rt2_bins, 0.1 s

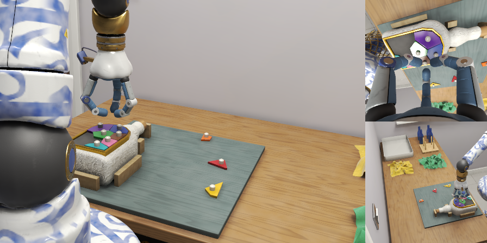R 377 278 136, -1 0 -100, 94 -34 -1, 18, tips 0 -17 133, 15 9 132, -14 9 132. Base. Camera -115 -420 456, 67 65 -36, 71 -70 5

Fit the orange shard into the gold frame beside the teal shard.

0 147 125 125 128 127 140 223 128 128 128 128 128 128 128 128 128 128 128 128
